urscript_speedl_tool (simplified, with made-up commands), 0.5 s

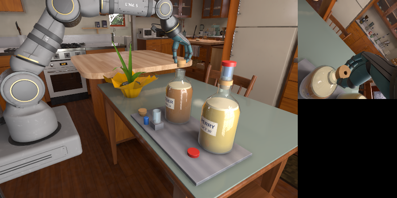R 136 130 730, 0 100 -2, 90 1 43, 35, tips 13 14 105, 17 62 105, 3 61 105. Base. Camera 423, 0 39 92, 100 1 0

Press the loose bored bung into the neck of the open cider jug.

speedl(in_tool([0.001, 0.000, 0.028, 0.00, 0.00, 0.00]), a=5)
rq_move(192)
set_thumb([0.000, 0.000, 0.000])
set_index([0.000, 0.000, 0.000])
set_middle([0.000, -0.001, -0.002])
set_base([0.000, 0.000, 0.000])
